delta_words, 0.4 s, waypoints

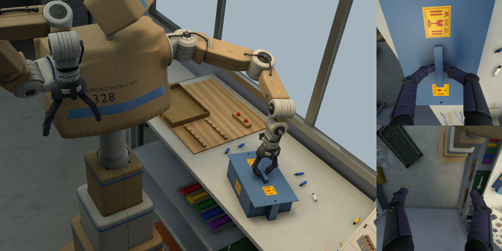R -265 711 938, 0 100 0, 85 0 53, 126, tips 0 -74 146, 0 74 147. L 368 1112 1219, -3 100 1, 97 3 26, 9, tips 0 13 145, 0 -13 146. Base. Camera 1222, 4 59 80, 100 -7 0

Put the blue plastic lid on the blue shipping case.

R right 0 tipaway 0 L left 2 down 2 away 1 tipright 1 close 9t500477487i500536478 B500500500
